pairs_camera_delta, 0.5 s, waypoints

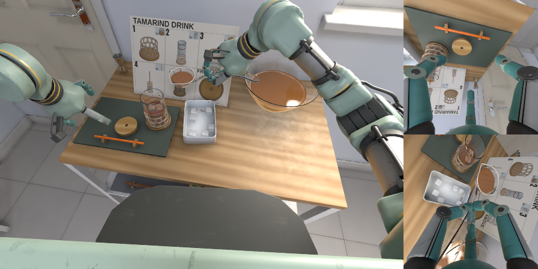R 28 -174 585, -52 20 83, 16 -93 32, 0, tips 0 -5 145, 11 6 145, -5 3 145. L -325 -65 562, -2 15 99, -84 53 -10, 100, tips 0 58 147, 50 -29 147, -50 -29 147. Base. Head 3 56. Camera 628, 0 -56 -83

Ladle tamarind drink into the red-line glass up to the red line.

R: position x=-82 y=+14 z=-11 rotation rx=+8.3 ry=+0.6 rz=-7.6 grip=+38 thumb thumb_x=+0 thumb_y=+28 thumb_z=-22 index index_x=-34 index_y=-20 index_z=-32 middle middle_x=+34 middle_y=-19 middle_z=-35 | L: position x=+0 y=+0 z=+0 thumb thumb_x=+0 thumb_y=+0 thumb_z=+0 index index_x=+0 index_y=+0 index_z=+0 middle middle_x=+0 middle_y=+0 middle_z=+0 | base forward=+0 left=+0 turn_left=+0.0
